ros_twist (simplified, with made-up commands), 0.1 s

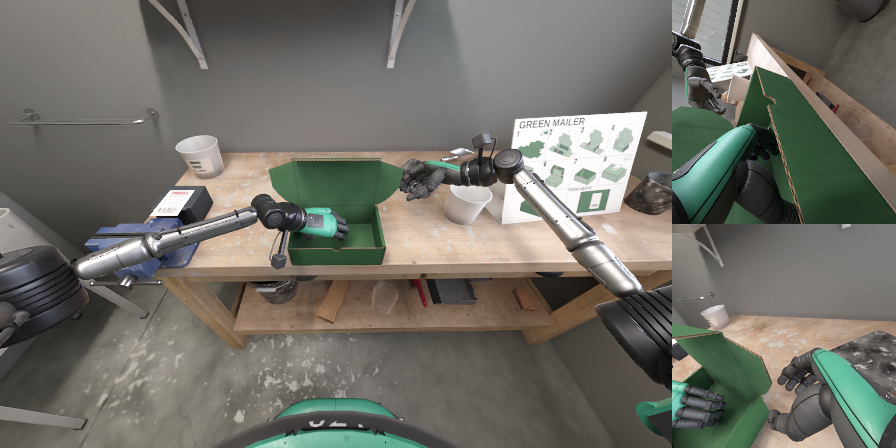R 589 -196 132, -16 74 -65, 98 22 1, 34, tips 15 22 124, 21 71 125, 4 71 126, -12 72 122, -27 74 109. L 526 29 18, 49 -2 -87, -1 100 -3, 76, tips 15 -1 124, 21 -92 125, 4 -92 125, -13 -92 122, -28 -94 107. Base. Head 0 43. Camera 101 -1 503, 70 0 -71, 0 -100 0

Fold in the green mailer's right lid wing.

right_twist: {linear: {x: -0.041, y: 0.100, z: -0.061}, angular: {x: -0.06, y: 0.00, z: -0.10}}
right_gripper: {position: 0.034}
right_thumb: {thumb_x: 0.000, thumb_y: 0.000, thumb_z: 0.000}
right_index: {index_x: 0.000, index_y: 0.000, index_z: 0.000}
right_middle: {middle_x: 0.000, middle_y: 0.000, middle_z: 0.000}
right_ring: {ring_x: 0.000, ring_y: 0.000, ring_z: 0.000}
right_little: {little_x: 0.000, little_y: 0.000, little_z: 0.000}
left_twist: {linear: {x: 0.000, y: 0.000, z: 0.000}, angular: {x: 0.00, y: 0.00, z: 0.00}}
left_gripper: {position: 0.061}
left_thumb: {thumb_x: 0.000, thumb_y: 0.000, thumb_z: 0.000}
left_index: {index_x: 0.000, index_y: 0.000, index_z: 0.000}
left_middle: {middle_x: 0.000, middle_y: 0.000, middle_z: 0.000}
left_ring: {ring_x: 0.000, ring_y: 0.000, ring_z: 0.000}
left_little: {little_x: 0.000, little_y: 0.000, little_z: 0.000}
cmd_vel: {linear: {x: 0.000, y: 0.000}, angular: {z: 0.00}}
head: {pan: 0.00, tilt: 0.00}
